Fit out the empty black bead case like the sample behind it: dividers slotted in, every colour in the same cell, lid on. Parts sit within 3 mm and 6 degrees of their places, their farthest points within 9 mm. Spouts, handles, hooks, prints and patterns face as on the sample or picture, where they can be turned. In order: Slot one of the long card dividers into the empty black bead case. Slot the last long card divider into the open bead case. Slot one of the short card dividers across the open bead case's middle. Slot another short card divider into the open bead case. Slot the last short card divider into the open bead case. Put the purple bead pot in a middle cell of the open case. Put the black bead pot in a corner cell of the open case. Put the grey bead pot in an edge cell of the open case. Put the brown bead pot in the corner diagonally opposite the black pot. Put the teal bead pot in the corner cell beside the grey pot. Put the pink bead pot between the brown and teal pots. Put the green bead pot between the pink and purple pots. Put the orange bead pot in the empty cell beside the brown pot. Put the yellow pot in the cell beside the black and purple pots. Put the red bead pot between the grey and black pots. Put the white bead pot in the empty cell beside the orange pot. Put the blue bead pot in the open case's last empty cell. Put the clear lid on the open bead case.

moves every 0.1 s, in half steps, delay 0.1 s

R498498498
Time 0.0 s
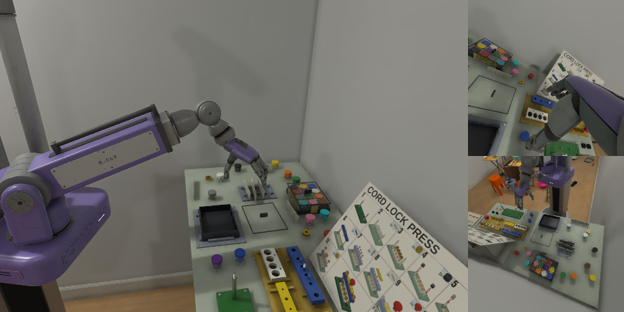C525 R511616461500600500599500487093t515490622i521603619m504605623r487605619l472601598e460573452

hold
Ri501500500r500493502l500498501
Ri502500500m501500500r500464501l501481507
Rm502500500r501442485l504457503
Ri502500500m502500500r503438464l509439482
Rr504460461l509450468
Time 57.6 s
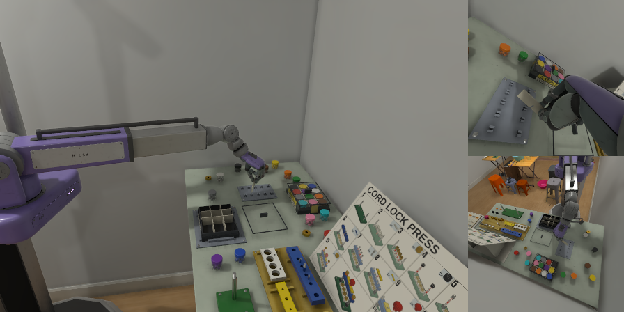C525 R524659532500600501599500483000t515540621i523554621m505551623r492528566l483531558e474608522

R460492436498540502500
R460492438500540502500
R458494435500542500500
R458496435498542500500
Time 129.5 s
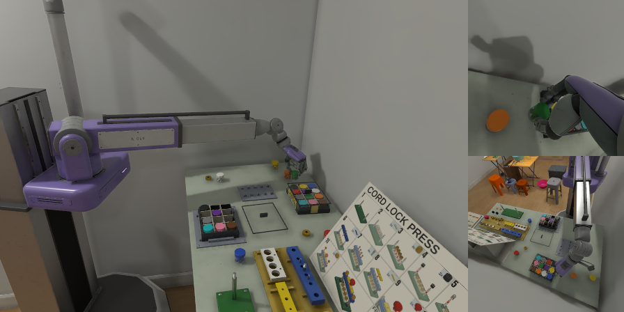C525 R571662559500600500591500459028t515523622i524566622m506566623r492530573l484531564e520610557

R434478439500534500500
R427486430500540500500r500499496l500499497
R421490426500542500500
R419492427500540502500t501520494r500499496l500500498
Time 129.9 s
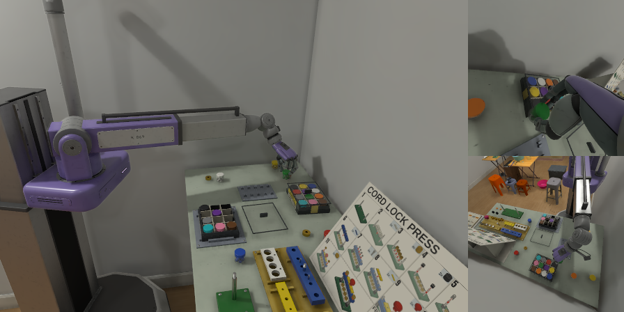C525 R558657547501600501579500439028t515523622i523566623m505566623r492529570l484530560e510606551

R419492427498540502500r500499496
R419494423498542502500
R421496424500542502500
R421498426500542502500
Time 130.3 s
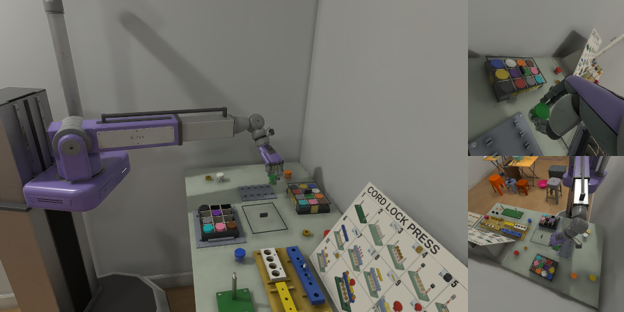C525 R542656532501600500559500419028t515523622i523566623m505566623r492528566l484530557e498605544

R419498425500542502500
R419500425498542502500
R419502423498542502500
R421504426500542502500
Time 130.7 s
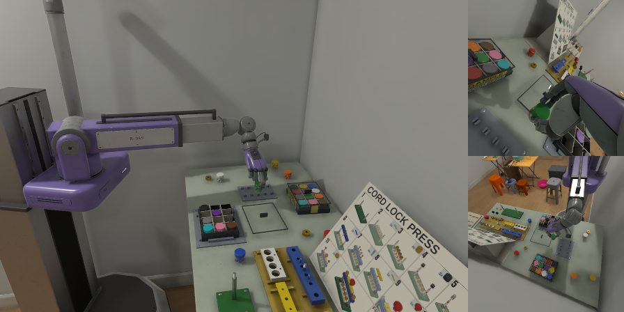C525 R526655517501600500532500405028t515523622i523566623m505566623r492528566l484530557e488604534

R421506426500542502500
R421506426500542500500
R421508426498542502500
R419508423500542502500
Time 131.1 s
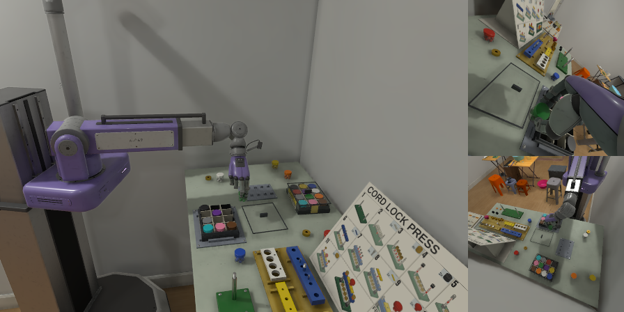C525 R510657502501600500503500400028t515523622i523566623m505566623r492528566l484530557e480605523

R423508428500540502500
R428508432500538500500
R443506446498530502500
R462504462500520502500
